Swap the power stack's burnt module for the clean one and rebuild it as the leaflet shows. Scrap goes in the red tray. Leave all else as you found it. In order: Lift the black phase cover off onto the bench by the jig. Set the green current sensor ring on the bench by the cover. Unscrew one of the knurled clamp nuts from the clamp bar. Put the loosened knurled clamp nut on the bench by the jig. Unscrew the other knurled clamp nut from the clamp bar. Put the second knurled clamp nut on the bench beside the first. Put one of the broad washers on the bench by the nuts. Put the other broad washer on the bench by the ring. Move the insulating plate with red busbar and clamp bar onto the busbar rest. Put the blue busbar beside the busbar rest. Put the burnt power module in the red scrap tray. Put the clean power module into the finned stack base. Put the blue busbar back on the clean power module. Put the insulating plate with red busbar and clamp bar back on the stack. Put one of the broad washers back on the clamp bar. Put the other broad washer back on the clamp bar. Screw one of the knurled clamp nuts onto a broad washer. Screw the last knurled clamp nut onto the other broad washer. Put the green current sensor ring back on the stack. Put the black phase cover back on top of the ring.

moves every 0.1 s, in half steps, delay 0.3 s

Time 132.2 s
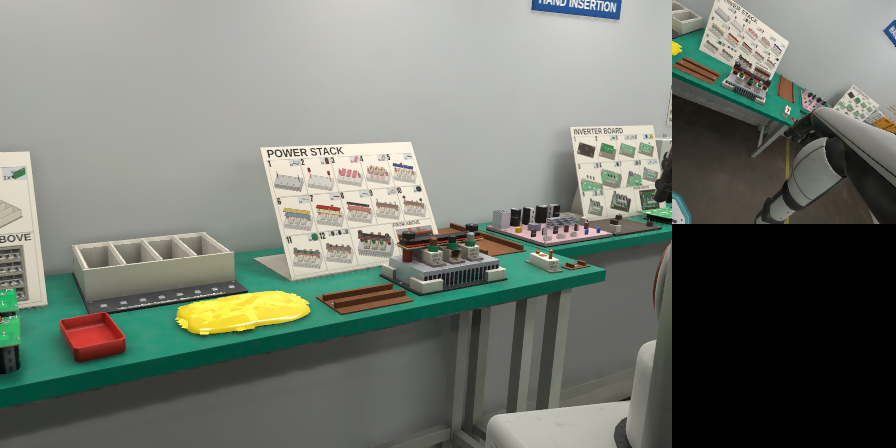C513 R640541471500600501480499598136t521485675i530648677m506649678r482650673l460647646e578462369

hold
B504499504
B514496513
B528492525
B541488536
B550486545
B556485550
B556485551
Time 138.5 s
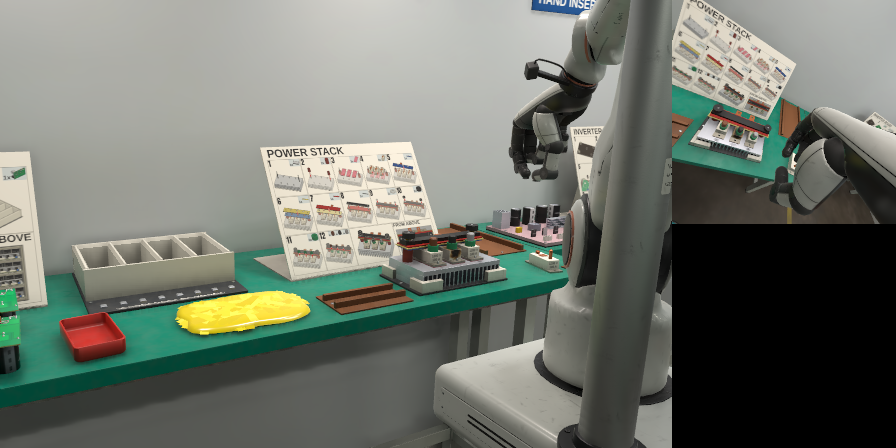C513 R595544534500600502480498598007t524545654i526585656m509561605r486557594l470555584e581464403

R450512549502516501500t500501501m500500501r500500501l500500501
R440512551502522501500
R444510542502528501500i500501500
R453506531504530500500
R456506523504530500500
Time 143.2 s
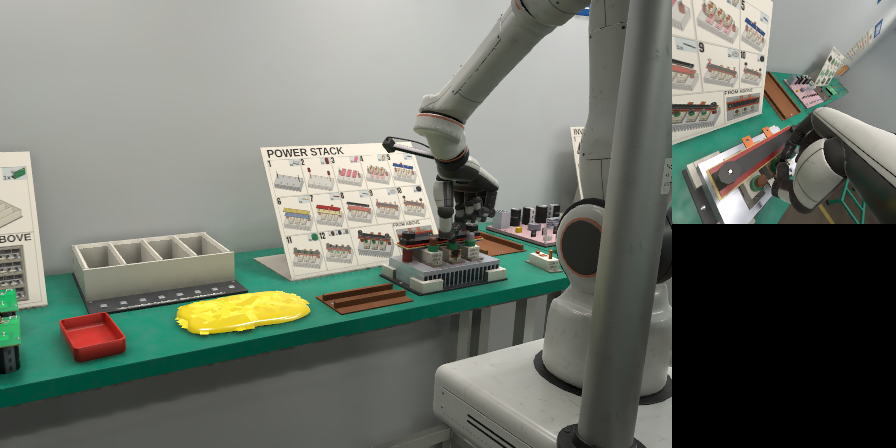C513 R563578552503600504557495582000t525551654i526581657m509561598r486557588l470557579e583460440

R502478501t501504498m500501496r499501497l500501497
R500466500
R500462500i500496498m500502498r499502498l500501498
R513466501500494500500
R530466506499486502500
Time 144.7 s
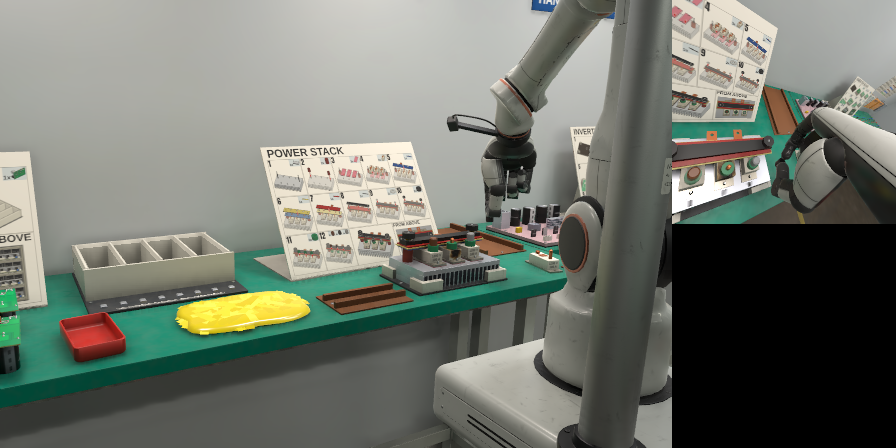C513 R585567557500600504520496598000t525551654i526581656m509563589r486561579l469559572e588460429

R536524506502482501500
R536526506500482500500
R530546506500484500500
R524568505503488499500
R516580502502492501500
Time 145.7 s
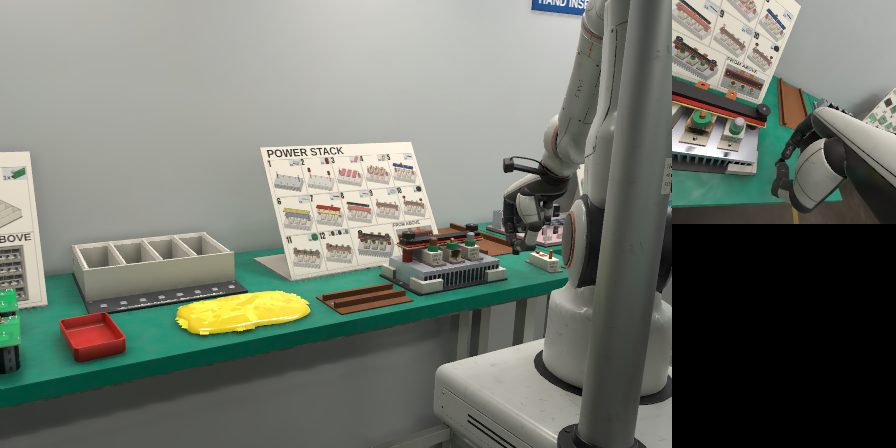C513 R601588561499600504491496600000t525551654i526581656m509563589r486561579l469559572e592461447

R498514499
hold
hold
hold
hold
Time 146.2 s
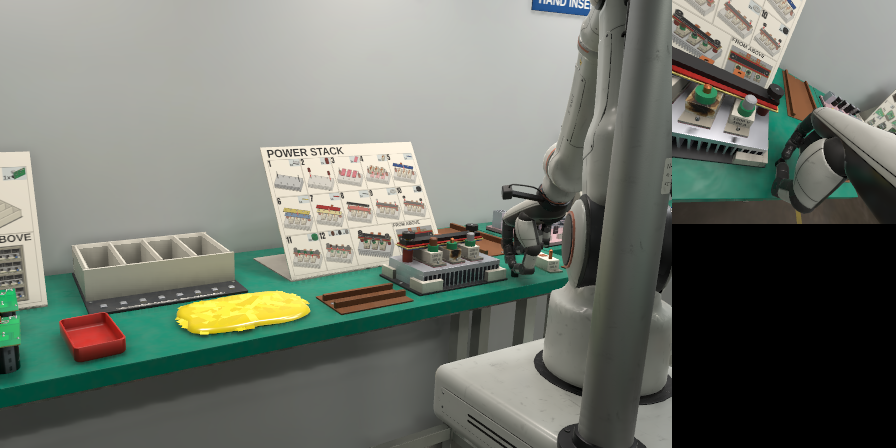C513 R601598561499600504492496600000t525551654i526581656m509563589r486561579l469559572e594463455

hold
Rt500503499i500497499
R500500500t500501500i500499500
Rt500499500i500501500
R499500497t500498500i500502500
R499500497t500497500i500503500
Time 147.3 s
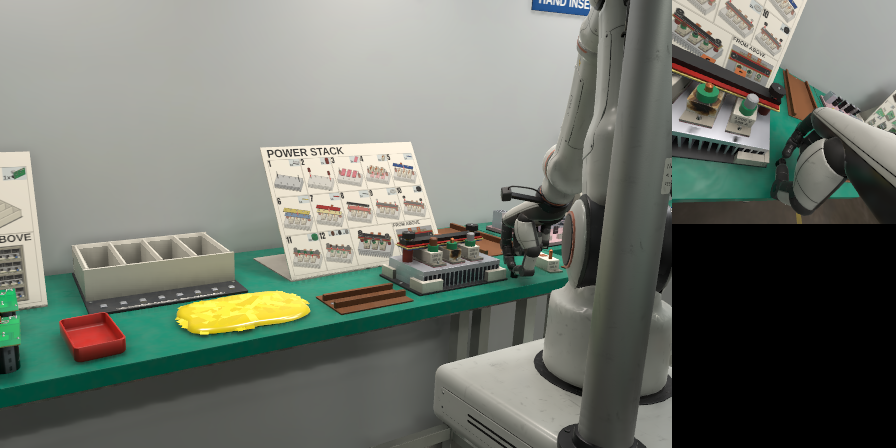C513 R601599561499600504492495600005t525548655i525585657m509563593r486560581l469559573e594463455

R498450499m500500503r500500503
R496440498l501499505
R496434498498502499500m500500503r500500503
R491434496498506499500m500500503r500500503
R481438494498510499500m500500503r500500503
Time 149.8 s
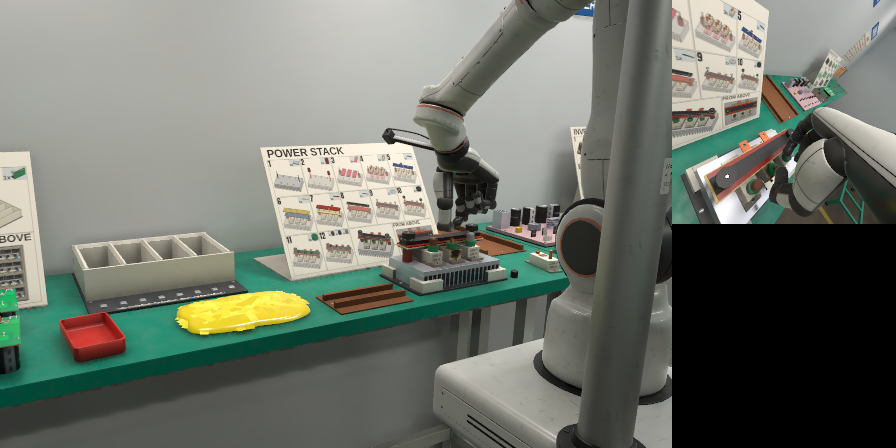C513 R563574552503600504557495582010t525544654i525589657m509562605r486557593l470555584e584460438

hold
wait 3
R501510498
R500520500498500499500
R500526500
R500522500
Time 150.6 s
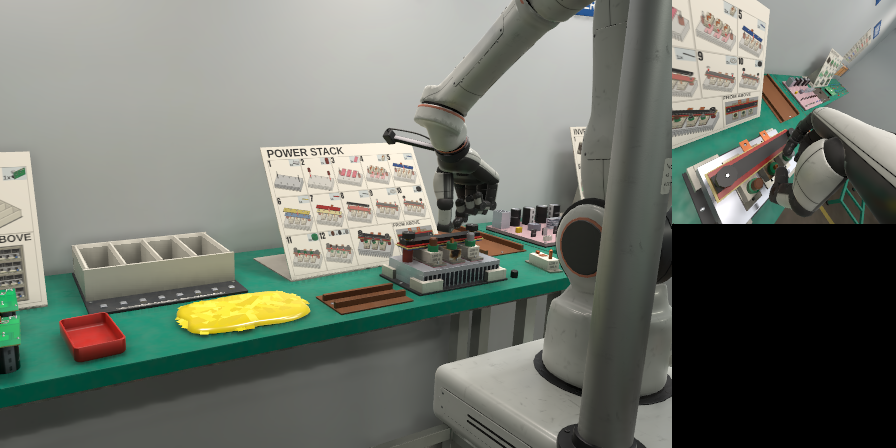C513 R563574552502600504557496582010t525544654i525589657m509562605r486557593l470555584e584460438

R503520499
R503518499
R501510498
hold
hold
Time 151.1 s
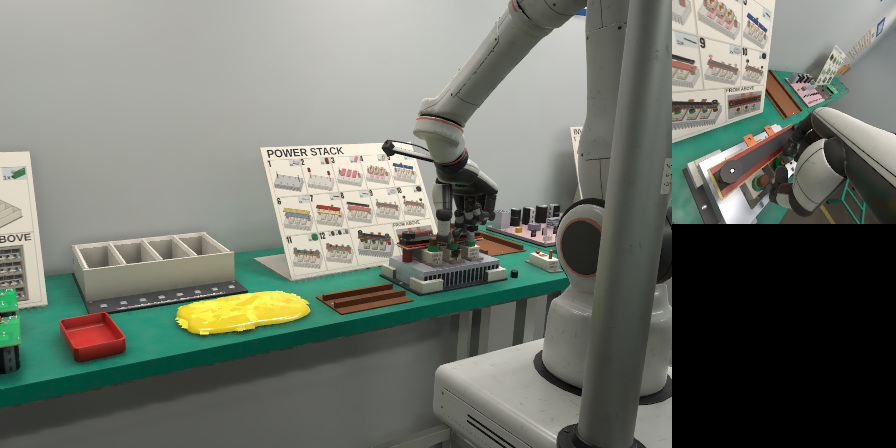C513 R563580552503600503557496582010t525544654i525589657m509562605r486557593l470555584e583461442

hold
Rt499505500i500495500
hold
Rt500504500i501495500
Rt501503500i501494500
Rt500498500i500499499
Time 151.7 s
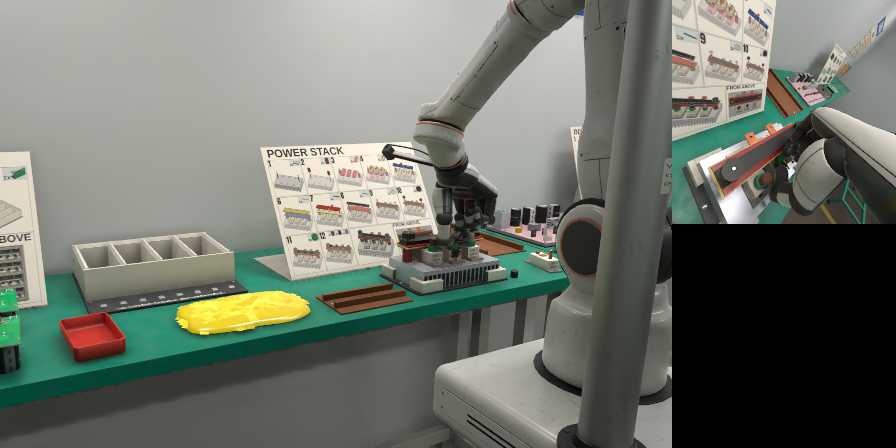C513 R563581552502600503557496582006t524547654i525586657m509562605r486557593l470555584e582461443

Rt501500499i500498498m500500499r500500499l500500499
Rt501502498i501497498m500500495r500500496l500501497
Ri501496498r500500496l501501496
Rt500504498i500495498m500500495r500500496l501501496
Ri500495498m500500496r500500496l501501496
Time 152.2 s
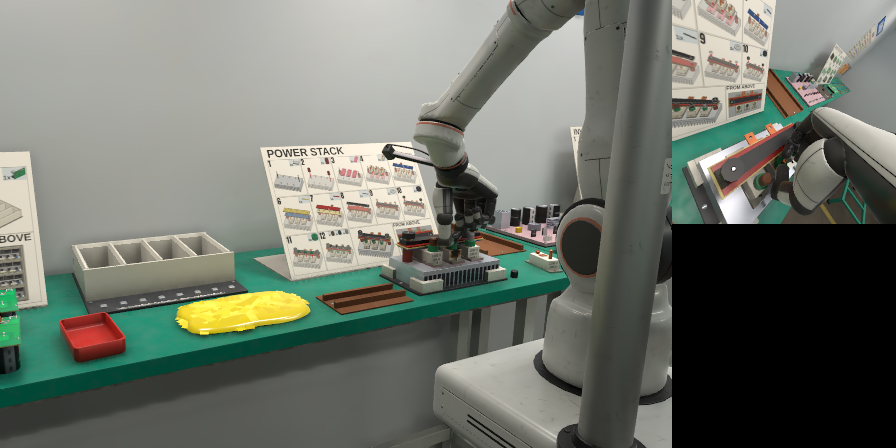C513 R563581552502600503557496582004t524548654i526583656m509562605r486557593l470555584e582461443

Rm500500496r500501496
Rm500500496r500501496l500501497
Rt500504499m500500496r500501496l500501497
Rm500500496r499501496l500501497
Rm500500496r499501497l500501497
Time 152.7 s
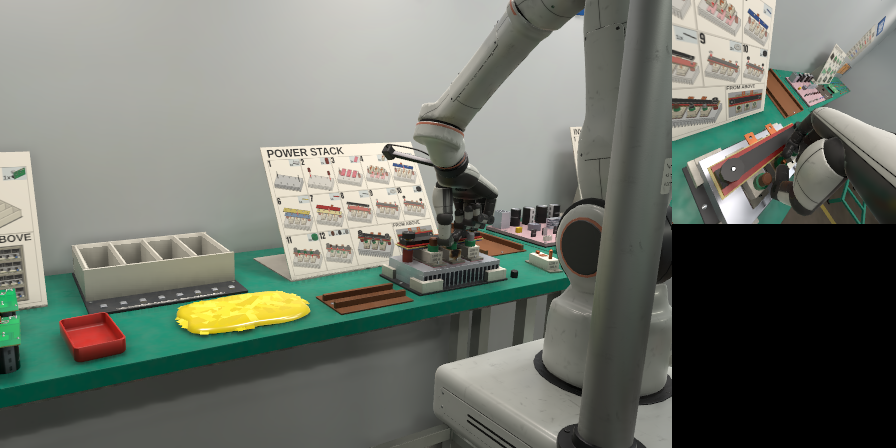C513 R563581552502600503557496582003t525548654i525583656m509562596r486558586l470557578e582461443

R500492500
R500478500m500501497r500502498l500501498
R500466500
R500462500
R503460499
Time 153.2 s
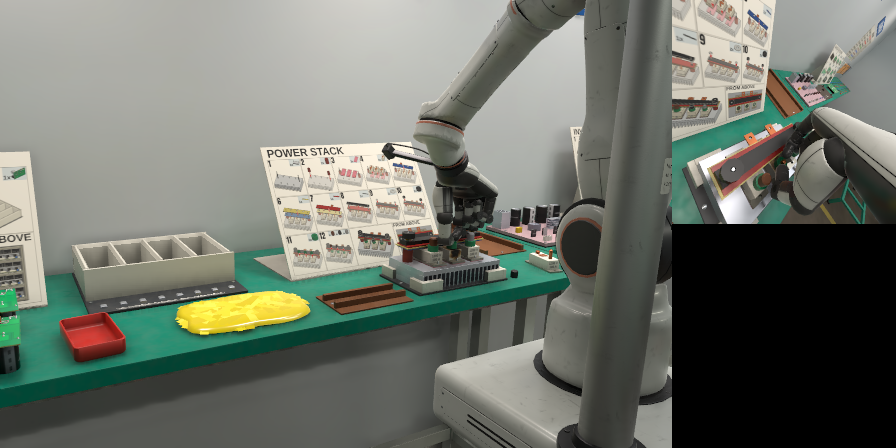C513 R563580552503600503557496582003t524548655i525583657m509562591r486559581l469559573e582461442

R506458500
R524462505500490500500
R549472513500478500500
R570486518499470502500
R578494521499466502500
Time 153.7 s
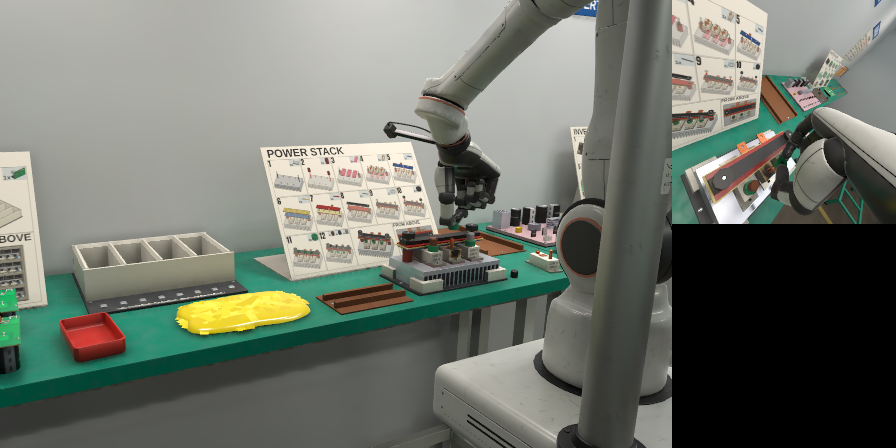C513 R564570552502600503556496583004t524548655i525583657m509563589r486560580l469559572e585460437

R579500519500466500500
R567498516502470501500
R555498514502476501500
R547498512503482499500
R545500512503482499500
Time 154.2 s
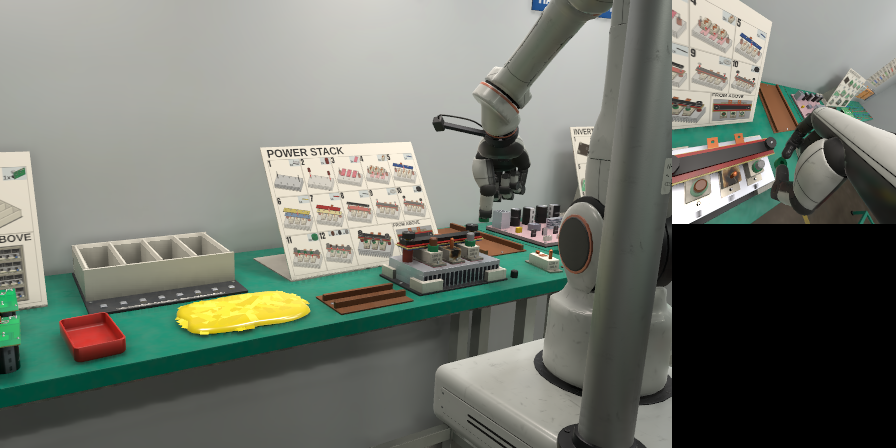C513 R583567557501600502529498596004t524548655i525583657m509563589r486560580l469559572e588460431

R545500512502482501500
R546506510502482501500
R544514509500480500500
R543518511500480500500
R540528512502482501500
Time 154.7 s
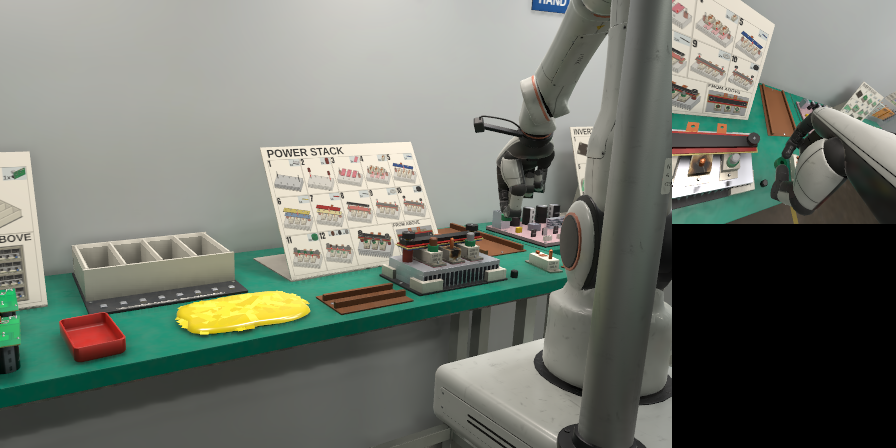C513 R595567561500600503511497599004t524548655i525583657m509563589r486560580l469559572e588460433

R534556507502486501500
R528580505501488498500
R516588502501492498500
R507584499502496501500
R502570496
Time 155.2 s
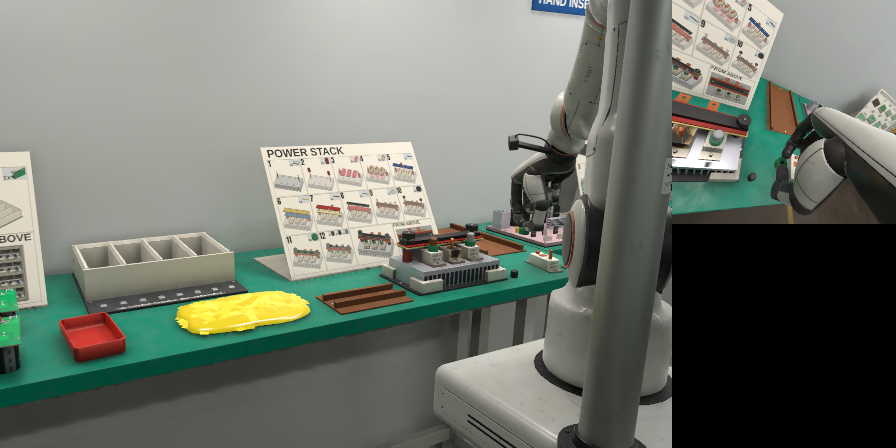C513 R606578564500600503494497600004t524548655i525583657m509563589r486560580l469559572e591461443

R501554498
R499536497
R499520497
R498508499
R498502499
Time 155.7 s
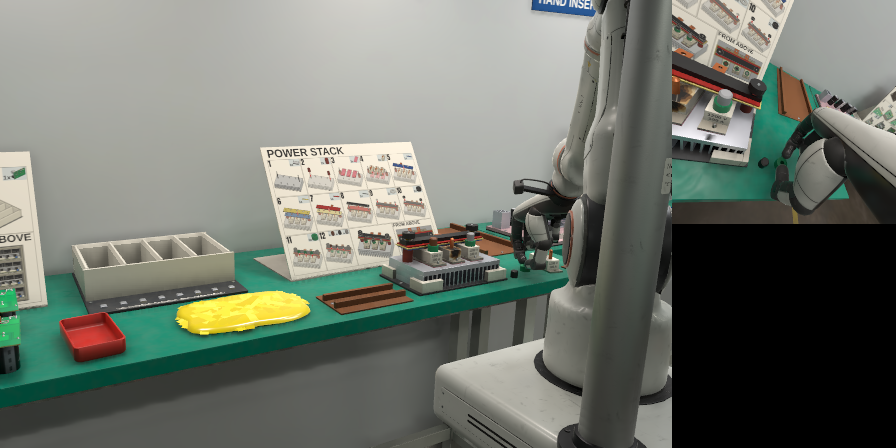C513 R608597565499600503491497600004t524548655i525583657m509563589r486560580l469559572e596464457

hold
hold
Rt500503499i500498499
R498502499t500501500i500499500
Rt500499500i500501500
Rt500498500i500502500
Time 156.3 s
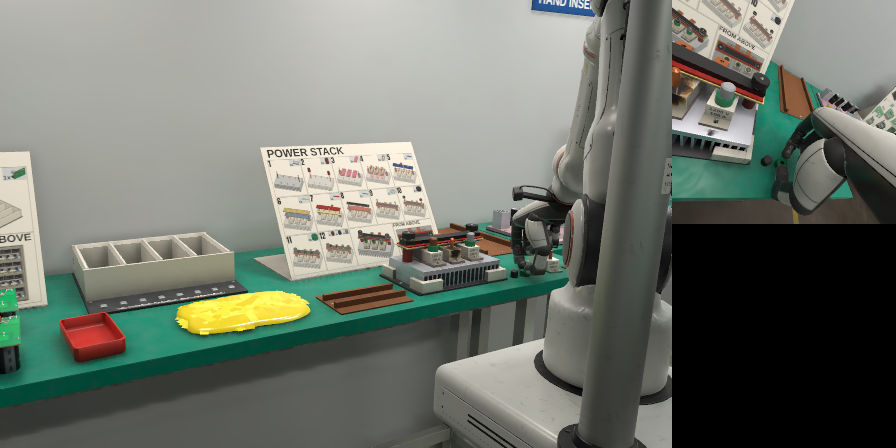C513 R608599565500600504491496600004t524548655i526583656m509563589r486560580l469559572e596465459

Rt500497500i499503500
Rt500497500i499503500
Ri499504500m500499503r500499502l500499502
Rm500499508r500499505l501498505
R501488498t501498500i500504500m500498510r500499505l502496506
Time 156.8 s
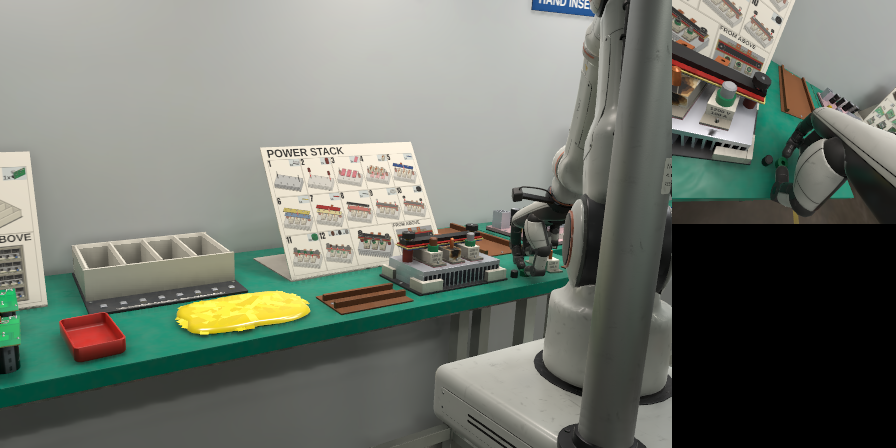C513 R608600565500600504491496600008t524545655i525585656m509563589r486560580l469559572e596465459

R501470498t500492500i499508500m500499510r500498509l501498507
R498450499t499489501i498511500m499500508
R496432498i499508500r500499506l500500505
R494420498t500496500m500501503
R484408496498502499500r500500502
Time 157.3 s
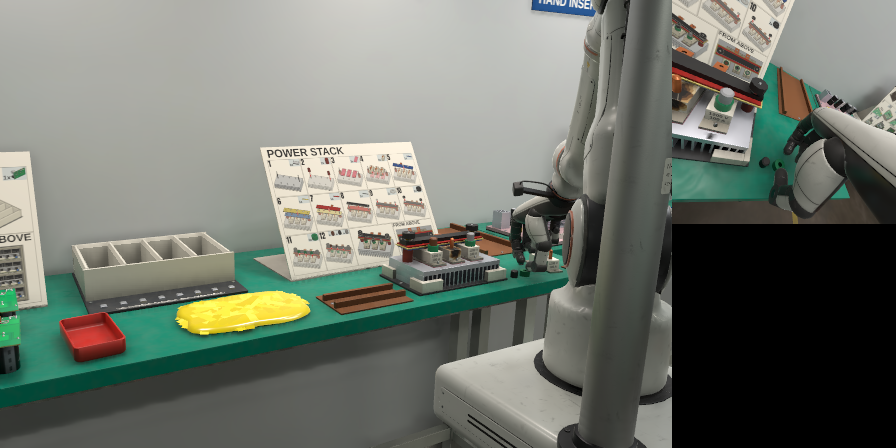C513 R608595565500600504491496600017t524539655i524594656m509561601r486557589l470556580e596464457

R472406495t500500499
R452420491498504499500
R433450484498506499500
R417476481498506499500r500500501
R409492480498506499500
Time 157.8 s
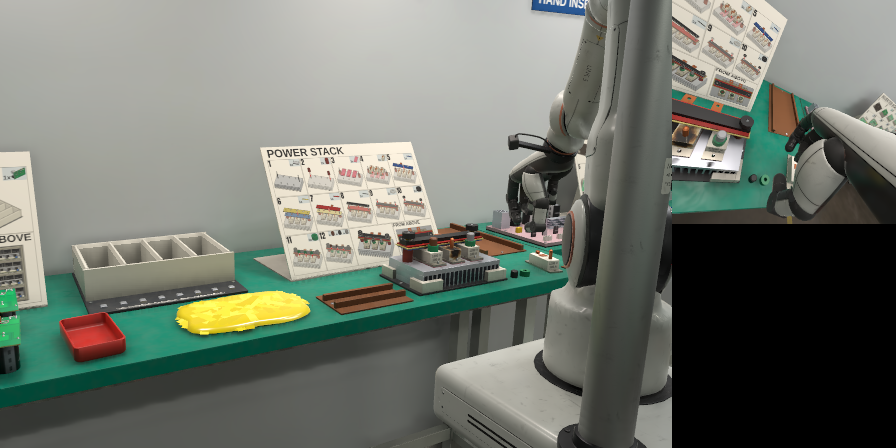C513 R603572564500600504493496600027t523533655i524600656m509562605r486557593l470556584e591460442

R408500482499508502500
R406500481499508502500
R402498480499508502500
R397498478497508501500
R397500478497508501500
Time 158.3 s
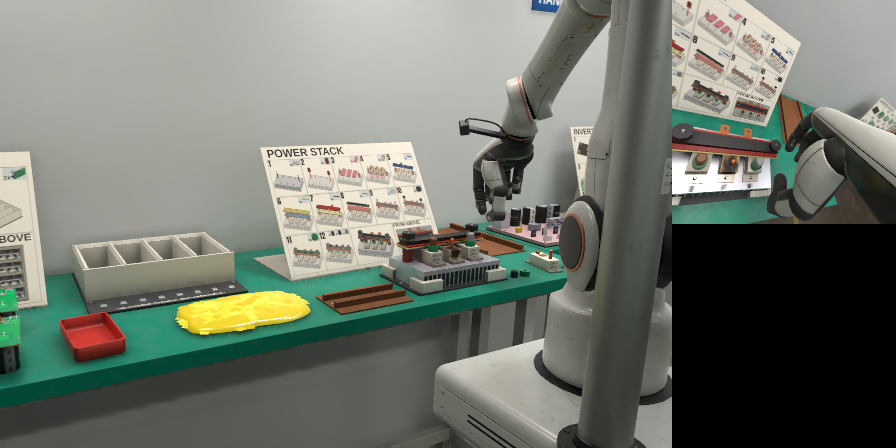C513 R580568559501600503500497600027t523533655i524600656m509562605r486557594l470556584e588460432

R394500479499508502500
R401502479499508502500
R412504482499508502500
R438512488
R469522492
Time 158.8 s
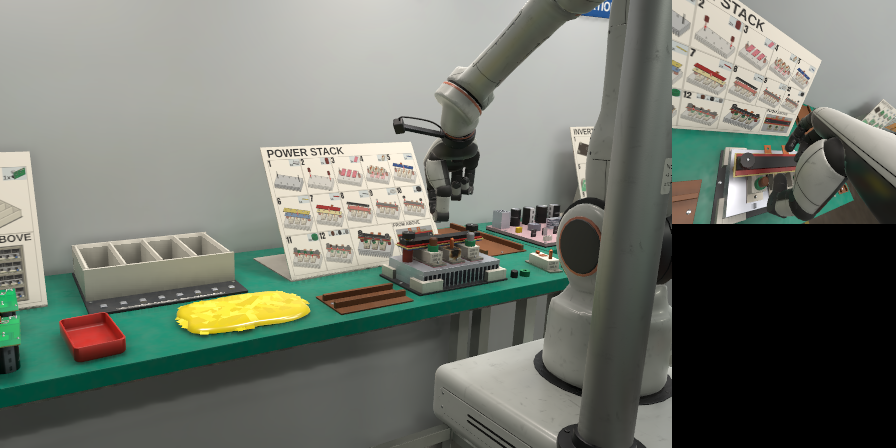C513 R551568553501600503508497600027t523533655i524600656m509562605r486557594l470556584e588460431

R494522498
R503512499
R503502499499502502500
hold
hold
